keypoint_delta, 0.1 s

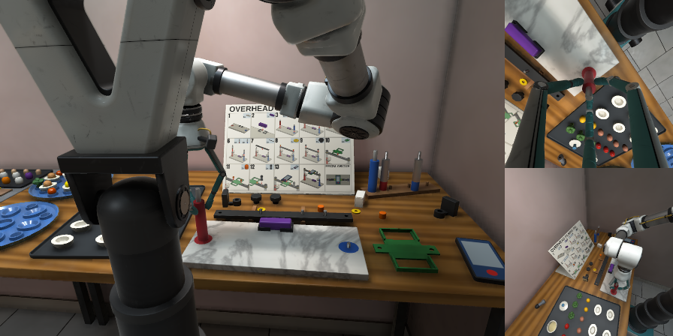R -141 344 676, 0 100 0, -98 0 -19, 23, tips 0 -18 199, 16 9 201, -13 10 199. Base. Camera 1253, -2 35 93, 100 5 0

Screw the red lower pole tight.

R500500500500500516502500486t500499500i501500499m500500500 B500500500
